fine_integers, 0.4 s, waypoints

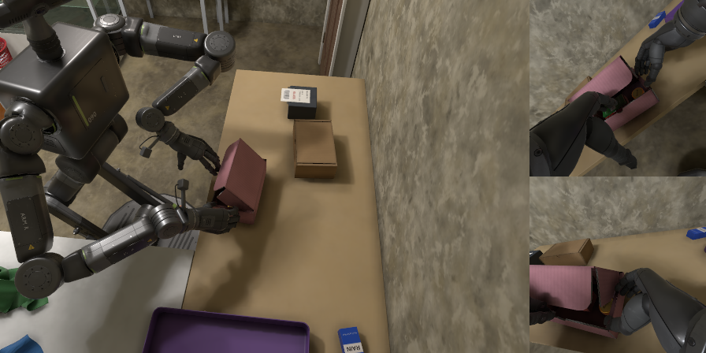R 463 -82 86, -7 72 -70, 100 4 -5, 50, tips 16 14 124, 21 80 125, 4 78 125, -13 80 122, -27 82 109. L 341 11 118, 8 1 -100, -99 -10 -8, 96, tips 15 12 123, 21 -106 124, 5 -109 124, -12 -107 121, -28 -103 103. Base. Camera 743 -601 1053, -16 56 -81, 96 29 1
46312,-8160,8628,-17132,-17466,-6697,5014,1613,1371,12430,2072,7975,12505,384,7793,12501,-1262,8030,12167,-2695,8167,10898,34128,1073,11783,-22854,20625,-877,9600,1488,1197,12308,2148,-10595,12415,459,-10878,12442,-1231,-10714,12125,-2764,-10345,10273,0,0,0

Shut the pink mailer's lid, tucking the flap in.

46037,-8244,7348,-17145,-17681,-6560,4736,-281,1670,12227,2007,8058,12501,502,7765,12582,-1265,8062,12165,-2705,8218,10896,31366,740,16962,-23308,21085,-44,9574,1498,1195,12342,2114,-10684,12408,451,-10659,12500,-1235,-10696,12130,-2795,-10473,10194,0,8,-2
